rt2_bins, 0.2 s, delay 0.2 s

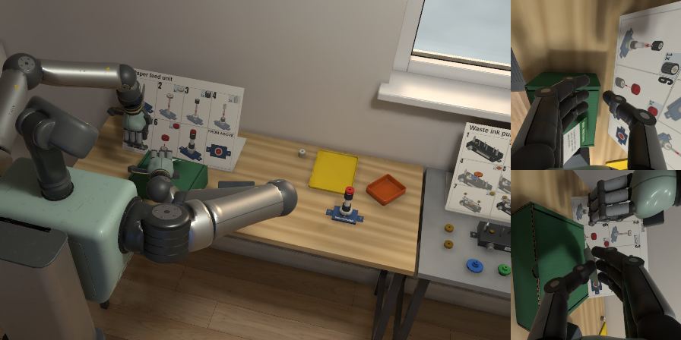R 545 -6 174, 85 38 -37, 41 -3 91, 0, tips 0 -9 144, 23 3 146, 0 6 147, -23 8 146. L 648 107 142, 13 -1 -99, 99 -7 13, 20, tips 0 20 145, 23 -18 147, 0 -18 146, -23 -18 146. Base. Camera -678 -627 1430, 70 18 -69, 27 -96 2

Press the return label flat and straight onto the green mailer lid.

0 127 128 117 128 128 128 255 128 128 128 128 128 128 128 128 128 128 128 128 128 119 127 128 128 128 214 128 128 128 128 128 128 128 128 128 128 128 128 128 128 128
